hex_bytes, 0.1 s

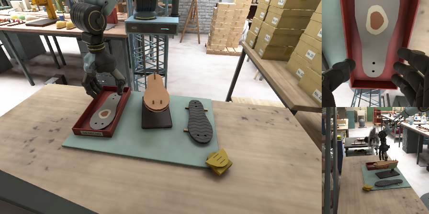R -223 369 577, 0 100 6, -100 0 9, 75, tips 0 -52 176, 30 50 178, 0 47 178, -30 46 178. Camera 458, 1 62 78, 100 -1 0

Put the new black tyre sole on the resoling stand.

7FB7EA6E08008008006C48007D380080082680080082C80080082C800
